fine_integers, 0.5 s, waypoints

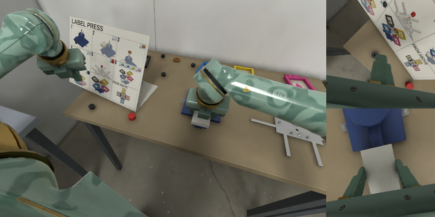R 496 94 98, 34 8 -94, 23 -97 0, 57. L 358 518 171, 30 30 -90, 71 -71 0, 0. Base. Head 32 49. Camera 156 41 492, 56 34 -76, 53 -85 0
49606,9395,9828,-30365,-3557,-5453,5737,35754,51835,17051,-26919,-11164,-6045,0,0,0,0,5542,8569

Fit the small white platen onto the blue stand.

49674,9422,8837,-30363,-3554,-5460,4747,35735,51815,17042,-26918,-11162,-6045,40,0,5,1,5542,8569
